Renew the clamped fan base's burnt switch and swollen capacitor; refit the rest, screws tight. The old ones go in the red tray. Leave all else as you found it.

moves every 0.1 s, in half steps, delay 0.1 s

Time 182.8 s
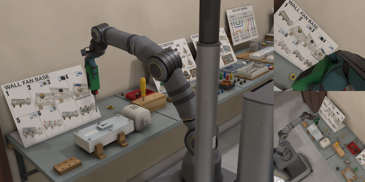C521 R445598555500600500448499586036t513515604i519563605m503564605e516569480

hold
hold
hold
hold
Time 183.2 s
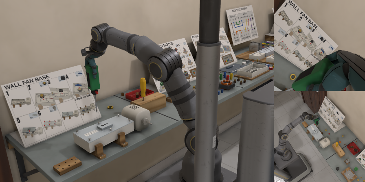C521 R445598555500600500448500586036t513515604i519563605m503564605e516569480

R501522501
R503546503
R506564506i498477493m501487496
R509564505
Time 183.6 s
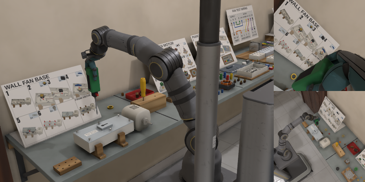C521 R445603555500600500448500586036t513515604i519563605m503564605e517569479

R509546505
R506526503
hold
hold
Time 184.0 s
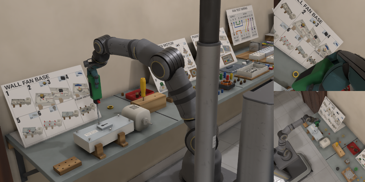C521 R446610556500600500448500586036t513515604i517563605m504563605e517568479

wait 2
R500496500
R499498499
hold
R499498499
hold
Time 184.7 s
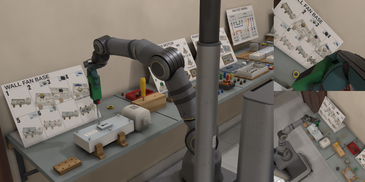C521 R446610555500600500448500586036t513515604i517563605m504563605e517568479

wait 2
R501498501
R501502501
R501508501
R501514501
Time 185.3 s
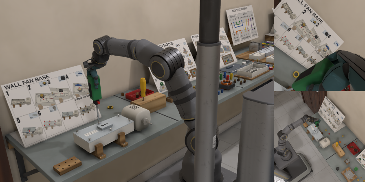C521 R446610555500600500448500586036t513515604i517563605m504563605e517568479

R500516500
R500518500
R500518500499502499500
R501514501
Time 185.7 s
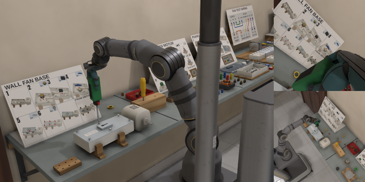C521 R446611555499600501448499586036t513514604i517563605m504563605e517568479

R501512501t503533489i499478494m501488497
hold
R500510503
hold
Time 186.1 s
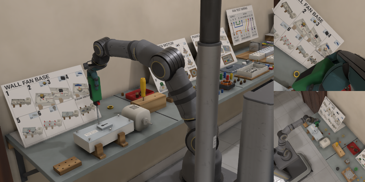C521 R446611555499600500449499586036t513515604i517563605m504563605e517568479

hold
hold
hold
hold
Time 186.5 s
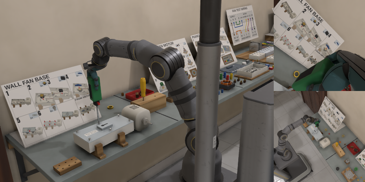C521 R446611555499600500449499586036t513515604i517563605m504563605e517568479

R501510501
hold
hold
hold
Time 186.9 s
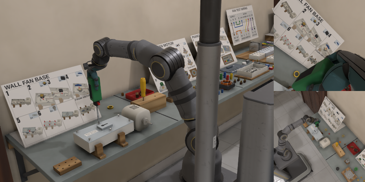C521 R446612555499600500449499586036t513515604i517563605m504563605e517568479

hold
R500510500
hold
hold
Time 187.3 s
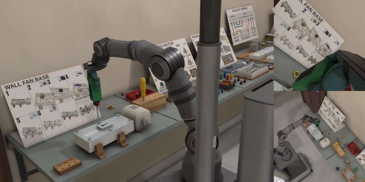C521 R446612555499600500449499586036t513515604i517563605m504563605e517568479

R501510501
R501510501499502499500
hold
hold
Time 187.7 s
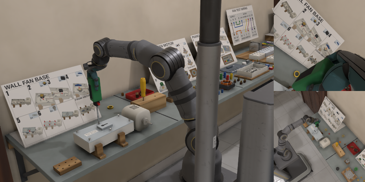C521 R446612555499600500449499586036t513515604i517563605m504563605e517568479

R500510503
hold
hold
R501510501
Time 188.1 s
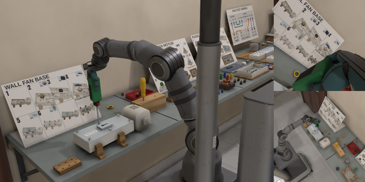C521 R446612555499600500450499586036t513515604i517563605m504563605e517568479

R501512501
hold
R501510501
hold
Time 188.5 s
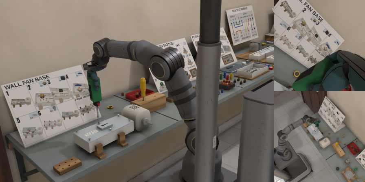C521 R446612555499600500450499586036t513515604i517563605m504563605e517568479

hold
R501510501
R501510501
hold
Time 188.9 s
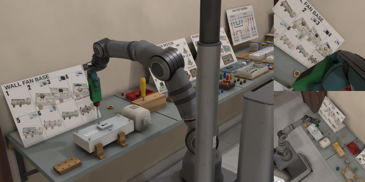C521 R446612555499600500450499586036t513515604i517563605m504563605e517568479

hold
R500512503499502499500
hold
hold
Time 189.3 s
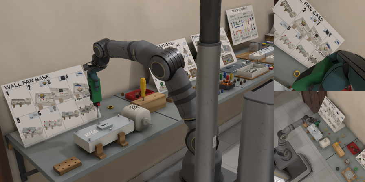C521 R446613555499600500450499587036t513515604i517563605m504563605e517568479

R501510501
hold
R501510501
R501512501
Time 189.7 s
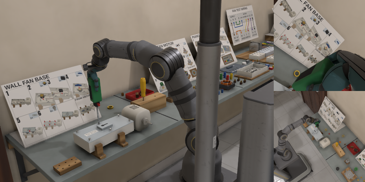C521 R446613555499600500450500587036t513515604i517563605m504563605e517568479

hold
hold
hold
hold
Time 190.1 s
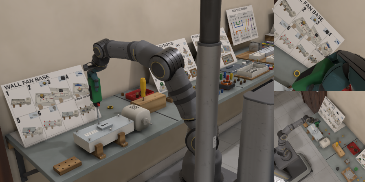C521 R446613555499600500450499587036t511515604i517562605m504563605e517568478

hold
R501512501499502499500
hold
hold
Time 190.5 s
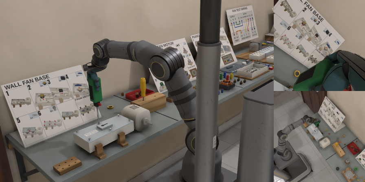C521 R446613555499600500450499586035t505515604i517561605m505565605e517568478

Rt513533489i500481494m498486496
Rt517533490
R504512504t522533490i499484495m497485496
Rt524534490m497484496
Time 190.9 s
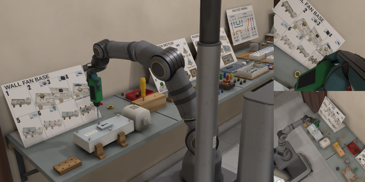C521 R445613555499600501449499586034t498515602i520558604m506565605e517568478

Rt525534489
R500498503500500500500t526534489
Rt527535488
hold
hold
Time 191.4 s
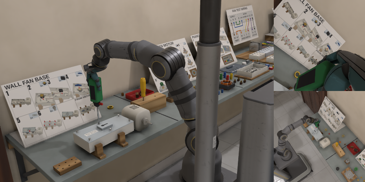C521 R446613555498600501447498585035t500515603i520559605m505565605e518568478

hold
R499500501499490499500t525532490i497486496m497487496
R499500501499476499500t523527493i497489497m497488497
R500500500500462500500t522523495i497491498m497490497
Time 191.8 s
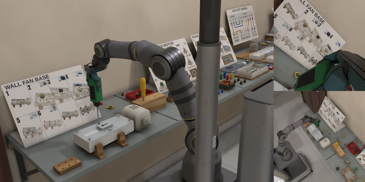C521 R445613555499600501444499583035t502514603i519559605m504565605e518568479

R501500501500456500500t519521496i498492498m498491498
R500498500500454500500t517519497i498493498m499492498
R500498500500452500500t514517497
R500498500500454500500t512516498i499492499m500493499
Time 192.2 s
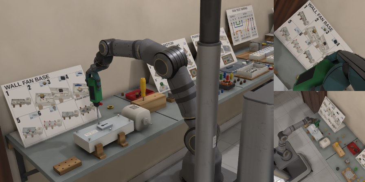C521 R446613555499600500425499566037t509514604i517562605m503565605e520568482

R500496500500456500500t509515498
R503492503499468501500t507514498m500495499
R503488503499480501500
Rt503513498
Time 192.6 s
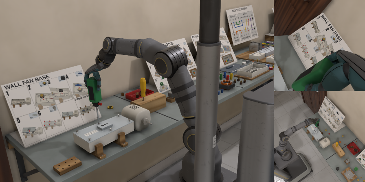C521 R445613555499600500412499548037t517514605i517564606m502563605e521568485

R500490500500496500500t501513498
R500490500t500513498i500491498
Rt499513498
Rt498513498m501497499
